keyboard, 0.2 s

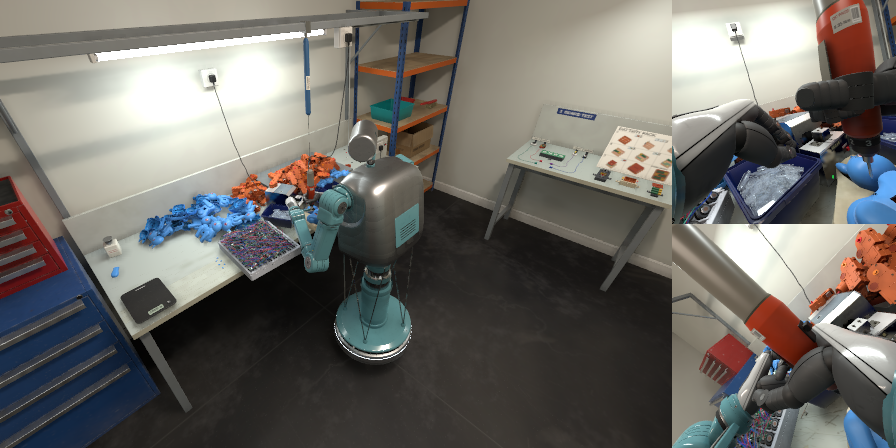R -191 933 1504, -70 -1 -72, -72 0 70, 13, tips 26 5 123, 20 34 105, 6 31 74. L -242 987 1539, 4 68 73, 59 57 -57, 0, tips 15 -41 124, 21 -51 125, 4 -49 124. Base. Camera 1110, 0 59 81, 100 1 0

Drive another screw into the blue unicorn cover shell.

R> thumb -1 0 0
